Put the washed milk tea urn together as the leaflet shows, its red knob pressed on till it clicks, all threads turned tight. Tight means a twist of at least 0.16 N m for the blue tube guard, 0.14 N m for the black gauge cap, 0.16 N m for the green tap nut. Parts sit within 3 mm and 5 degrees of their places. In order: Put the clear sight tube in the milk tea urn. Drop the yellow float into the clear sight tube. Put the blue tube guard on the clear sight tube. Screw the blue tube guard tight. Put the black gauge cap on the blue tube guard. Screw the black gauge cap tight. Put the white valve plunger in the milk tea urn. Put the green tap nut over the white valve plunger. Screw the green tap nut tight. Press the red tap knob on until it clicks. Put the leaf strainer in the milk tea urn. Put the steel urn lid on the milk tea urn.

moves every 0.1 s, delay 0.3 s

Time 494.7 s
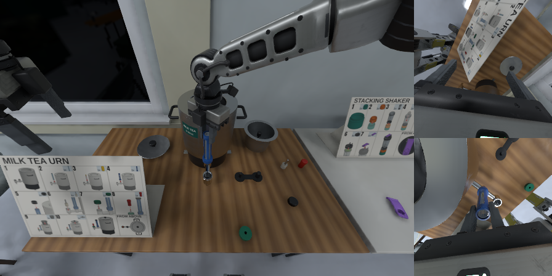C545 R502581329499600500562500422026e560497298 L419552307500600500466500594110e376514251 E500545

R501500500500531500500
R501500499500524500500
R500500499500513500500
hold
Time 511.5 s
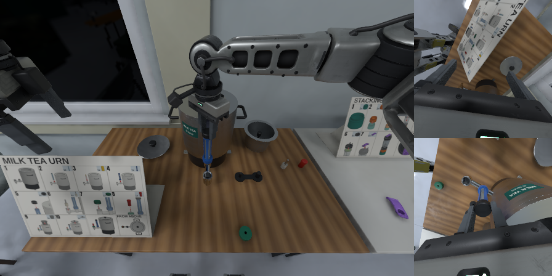C545 R502576329500600500450500587034e569515303 L419552307500600500466500594110e376513251 E500545

R500500500500557500500
R500500500501556500500e498488497
R501500500501556500500
R501500500500557500500
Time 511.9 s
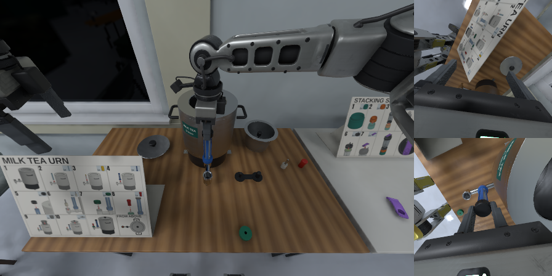C545 R502576329500600500532500595034e569512303 L419552307500600500466500594110e376513251 E500545

R501500500500557499500
R501500500500556499500
R501500500500556499500
R501500500500557499500
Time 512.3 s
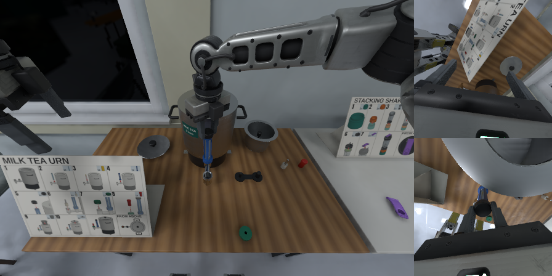C545 R502576329499600500588501548034e568509302 L419552307500600500466500594110e376513251 E500545

R501500500500557499500
R501500500500556499500e493486495
R501500500500556499500
R501500500500557499500
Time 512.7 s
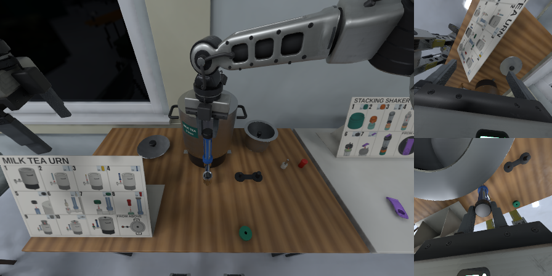C545 R502576329499600500590501456034e567505300 L419552307500600500466500594110e376513251 E500545

R501500500500555499500
R501500500500537499500
R501500499500515499500
hold
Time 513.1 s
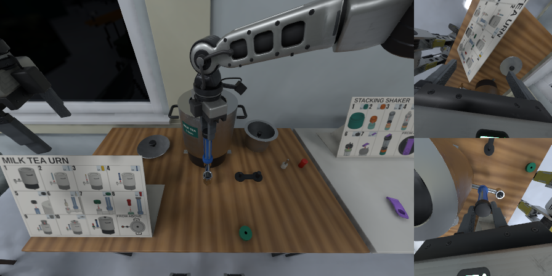C545 R502576329499600500536500407034e565500299 L419552307500600500466500594110e376513251 E500545

R501500500499500500500
hold
R501500499500500500510
hold
